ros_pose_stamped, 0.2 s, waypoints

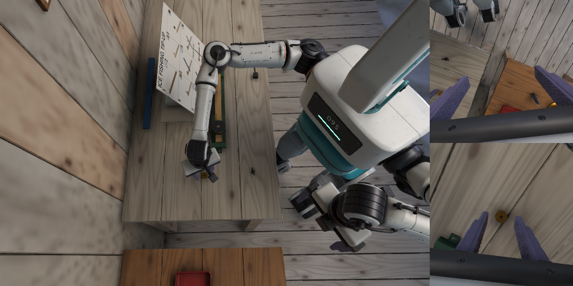R 528 -152 37, 0 0 -100, 99 -11 0, 52. L 360 200 321, 0 0 -100, 0 100 0, 128. Base. Camera 610 148 1074, -17 -35 -92, -86 51 -4
right_pose: {position: {x: 0.5281, y: -0.1517, z: 0.0370}, orientation: {x: -0.743, y: -0.669, z: 0.001, w: 0.000}}
right_gripper: {position: 0.0515}
left_pose: {position: {x: 0.3599, y: 0.2001, z: 0.3213}, orientation: {x: -0.001, y: 1.000, z: 0.000, w: 0.000}}
left_gripper: {position: 0.1280}
base: {forward: 0.0000, left: 0.0000, turn_left: 0.000}

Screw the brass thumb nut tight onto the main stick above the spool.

right_pose: {position: {x: 0.5281, y: -0.1517, z: 0.0200}, orientation: {x: -0.743, y: -0.669, z: -0.001, w: 0.000}}
left_pose: {position: {x: 0.3597, y: 0.2002, z: 0.3214}, orientation: {x: -0.001, y: 1.000, z: 0.000, w: 0.000}}
base: {forward: 0.0000, left: -0.0001, turn_left: 0.000}
